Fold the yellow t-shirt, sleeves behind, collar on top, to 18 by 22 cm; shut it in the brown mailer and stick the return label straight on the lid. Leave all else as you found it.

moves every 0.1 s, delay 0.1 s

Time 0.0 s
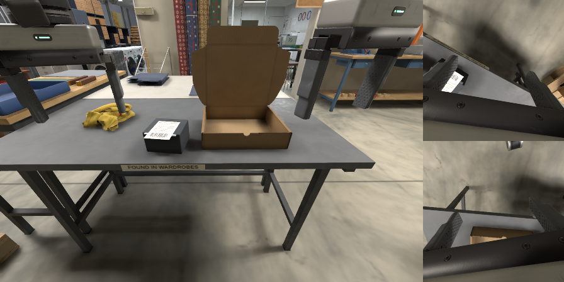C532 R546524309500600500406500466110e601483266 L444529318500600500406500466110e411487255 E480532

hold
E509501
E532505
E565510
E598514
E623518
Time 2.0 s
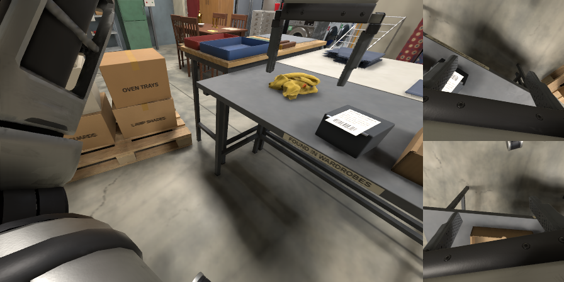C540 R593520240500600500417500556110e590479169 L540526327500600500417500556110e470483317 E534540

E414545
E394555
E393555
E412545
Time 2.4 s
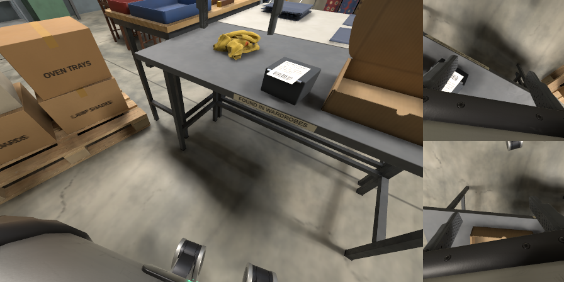C550 R584517273500600500403500525110e605476206 L504522337500600500403500525110e441480303 E514551

E445528
hold
hold
hold
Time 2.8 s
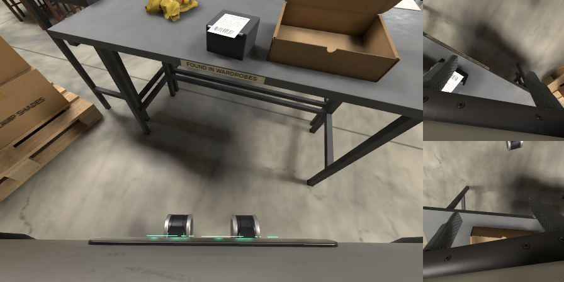C558 R571514294500600500400500500110e608473234 L478520337500600500400500500110e425477289 E500558

hold
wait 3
R500497500e500497500 L500497500e500497500
R500491500e500491500 L500491500e500491500
R500485500e500484500 L500485500e500484500
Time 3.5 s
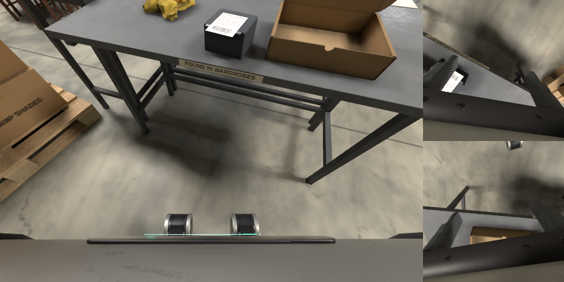C558 R570514295500600500400500500110e608474235 L477520337500600500400500500110e425478289 E500558

R500480500e500480500 L500480500e500480500
R500475500e499478500 L500475500e501478500
R500474500e499478500 L500474500e501478500
R500476500e499478500 L500475500e501478500
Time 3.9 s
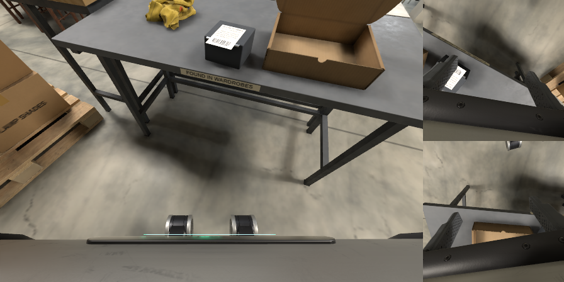C558 R570513295500600500400500500110e608474235 L477519337500600500400500500110e425478289 E500558

R500478500e500479500 L500478500e501479500
R500480500e500480500 L500481500e500480500
R500481500e500480500 L500481500e500480500
R500480500e500479500 L500479500e500479500
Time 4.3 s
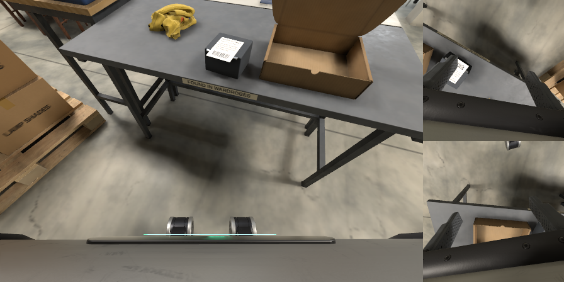C558 R570513295500600500400500500110e608474235 L477518337500600500400500500110e426478288 E500558

R500478500e500479500 L500478500e500479500
R500480500e500480500 L500480500e500480500
R500481500e500480500 L500481500e500480500
R500481500e500480500 L500481500e500480500
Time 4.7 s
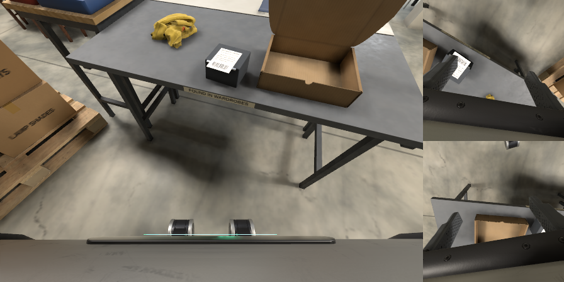C558 R570513295500600500400500500110e608474235 L477518337500600500400500500110e426478288 E500558

R500480500e500480500 L500481500e500480500
R500480500e500480500 L500481500e500480500
R500480500e500480500 L500480500e500480500
R500481500e501480500 L500480500e500480500
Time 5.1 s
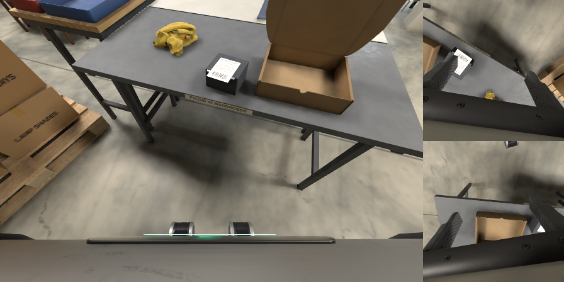C558 R570513295500600500400500500110e608474235 L477518337500600500400500500110e426478288 E500558

R500482500e501480500 L500482500e499480501
R500485500e502481500 L500485500e498481501
R500491500e502487500 L500490500e499486501
R500496500
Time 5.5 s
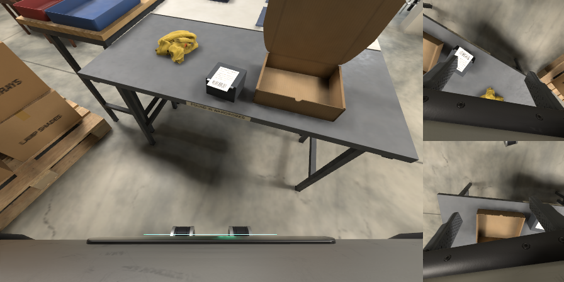C558 R570514295500600500400500500110e608474235 L477520337500600500400500500110e425478289 E500558

hold
hold
hold
hold
B500500501
